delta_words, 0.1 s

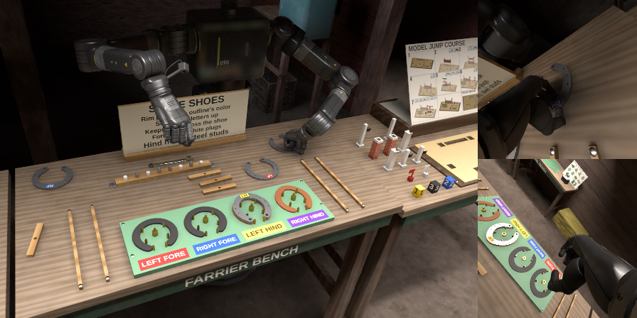R -121 619 912, 0 100 0, 69 0 -72, 19, tips 17 23 107, 17 71 108, 6 44 74, -10 40 66, -21 39 59. L 297 924 1344, 0 100 -1, 63 0 -78, 7, tips 18 -31 107, 18 -63 108, 6 -44 65, -9 -41 58, -21 -41 53. Base. Camera 920, 4 59 81, 100 -7 0

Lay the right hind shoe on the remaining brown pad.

R right 0 close 1t500499501i500500500m500500499r500500500l500500500 L up 6 tipnear 2 tipright 2 close 7t503475484i505525482m500500498r499499499l500500499 B500500500
